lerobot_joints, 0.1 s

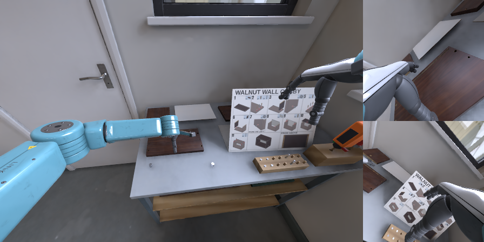R joints 96 71 -49 122 80 -97 45, 463 -327 1099, 0 0 -100, 100 0 0, 96, tips 15 -12 123, 21 106 124, 4 106 125. L joints 86 16 -94 88 38 -76 87, 585 38 808, 0 0 -100, -99 -11 0, 96, tips 15 37 106, 25 -134 107, 4 -136 116. Torso joints 236. Base. Head 0 42. Camera 182 0 1297, 74 0 -67, 0 -100 0
{"right_j1.pos": 95.5, "right_j2.pos": 71.5, "right_j3.pos": -48.6, "right_j4.pos": 122.3, "right_j5.pos": 79.8, "right_j6.pos": -97.0, "right_j7.pos": 45.5, "right_grip.pos": 100, "right_thumb_x.pos": 15.0, "right_thumb_y.pos": -12.0, "right_thumb_z.pos": 123.1, "right_index_x.pos": 21.2, "right_index_y.pos": 105.6, "right_index_z.pos": 124.3, "right_middle_x.pos": 4.0, "right_middle_y.pos": 106.3, "right_middle_z.pos": 125.3, "left_j1.pos": 85.6, "left_j2.pos": 16.2, "left_j3.pos": -94.2, "left_j4.pos": 87.7, "left_j5.pos": 38.2, "left_j6.pos": -76.5, "left_j7.pos": 87.0, "left_grip.pos": 100, "left_thumb_x.pos": 14.8, "left_thumb_y.pos": 36.6, "left_thumb_z.pos": 106.3, "left_index_x.pos": 24.6, "left_index_y.pos": -133.7, "left_index_z.pos": 107.1, "left_middle_x.pos": 3.8, "left_middle_y.pos": -135.9, "left_middle_z.pos": 115.9, "t1.pos": 235.8, "forward.pos": 0.0, "left.pos": 0.0, "turn_left.pos": 0.0, "pan.pos": 0.0, "tilt.pos": 41.9}

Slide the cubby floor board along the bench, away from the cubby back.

{"right_j1.pos": 95.5, "right_j2.pos": 71.5, "right_j3.pos": -48.6, "right_j4.pos": 122.3, "right_j5.pos": 79.8, "right_j6.pos": -97.0, "right_j7.pos": 45.5, "right_grip.pos": 100, "right_thumb_x.pos": 15.0, "right_thumb_y.pos": -12.0, "right_thumb_z.pos": 123.1, "right_index_x.pos": 21.2, "right_index_y.pos": 105.6, "right_index_z.pos": 124.3, "right_middle_x.pos": 4.0, "right_middle_y.pos": 106.3, "right_middle_z.pos": 125.3, "left_j1.pos": 85.0, "left_j2.pos": 15.7, "left_j3.pos": -94.9, "left_j4.pos": 87.5, "left_j5.pos": 36.3, "left_j6.pos": -76.7, "left_j7.pos": 88.3, "left_grip.pos": 100, "left_thumb_x.pos": 14.5, "left_thumb_y.pos": 36.6, "left_thumb_z.pos": 106.4, "left_index_x.pos": 24.5, "left_index_y.pos": -133.9, "left_index_z.pos": 107.0, "left_middle_x.pos": 3.9, "left_middle_y.pos": -136.6, "left_middle_z.pos": 115.4, "t1.pos": 235.8, "forward.pos": 0.0, "left.pos": 0.0, "turn_left.pos": 0.0, "pan.pos": 0.1, "tilt.pos": 41.9}
